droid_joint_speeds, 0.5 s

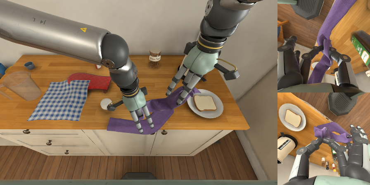R joints 147 36 -123 126 -67 38 46, 418 -174 1217, 0 1 -100, -62 79 1, 0, tips 0 -12 146, 23 78 145, 0 4 147, -23 78 145. L joints 113 20 -108 124 -60 9 37, 396 0 1070, 1 -18 -98, 93 37 -6, 0, tips 0 11 146, 23 -78 145, 0 -5 148, -23 -78 145. Torso joints 827. Base. Head 0 52. Camera 130 -1 1546, 61 0 -79, 0 -100 0

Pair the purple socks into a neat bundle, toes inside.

[-0.10, 0.06, -0.09, 0.12, 0.08, -0.21, -0.64, 1.00, 0.000, 0.000, 0.000, 0.000, 0.000, 0.000, 0.000, 0.000, 0.000, 0.000, 0.000, 0.000, 0.04, 0.05, 0.01, 0.02, -0.11, 0.31, -0.06, 1.00, 0.000, 0.000, 0.000, 0.000, 0.000, 0.000, 0.000, 0.000, 0.000, 0.000, 0.000, 0.000, 0.000, 0.000, 0.000, 0.000, 0.00, 0.00]
